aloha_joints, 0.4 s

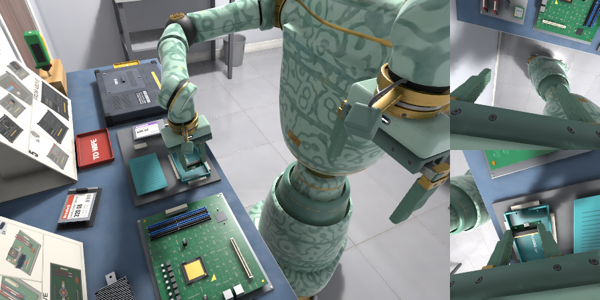R joints 91 15 -92 91 -126 106 -48, 457 -22 53, -12 -1 -99, 99 0 -12, 42. L joints 22 134 4 129 162 -91 57, 324 340 304, 0 0 -100, 0 -100 0, 110. Torso joints 279. Base. Camera 602 496 588, -30 -67 -68, -92 40 2
[0.378, 2.347, 0.067, 2.244, 2.835, -1.595, 0.992, 1.00, 1.580, 0.259, -1.606, 1.588, -2.208, 1.857, -0.832, 0.38, 0.279, 0.000, 0.000, 0.000]

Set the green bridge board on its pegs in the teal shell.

[0.379, 2.346, 0.066, 2.244, 2.835, -1.595, 0.992, 1.00, 1.572, 0.263, -1.604, 1.588, -2.208, 1.848, -0.833, 0.29, 0.279, 0.000, 0.000, 0.000]
